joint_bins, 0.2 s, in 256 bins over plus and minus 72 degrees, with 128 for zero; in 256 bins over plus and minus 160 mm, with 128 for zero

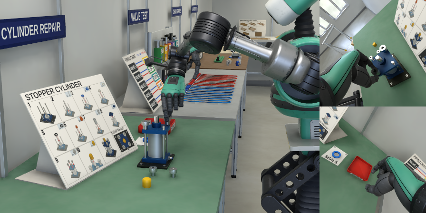R joints 54 77 -28 128 70 -85 43, 446 -288 230, 0 0 -100, 100 -1 0, 23, tips 15 20 124, 15 73 125, 6 44 75, -10 40 66, -22 39 60. L joints 120 11 -115 91 102 -106 159, 459 69 149, 0 0 -100, -2 -100 0, 10, tips 15 -30 124, 15 -65 125, 7 -45 63, -10 -43 56, -22 -42 51. Torso joints 270. Base. Camera 178 1563 525, 20 -96 -22, -98 -20 0

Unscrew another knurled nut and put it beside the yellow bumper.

128 128 128 128 128 128 128 60 128 128 128 128 128 128 128 128 128 128 128 128 128 128 128 133 137 129 147 110 139 103 31 128 130 128 128 126 128 128 128 128 128 128 128 128 128 128 128 128 128 128
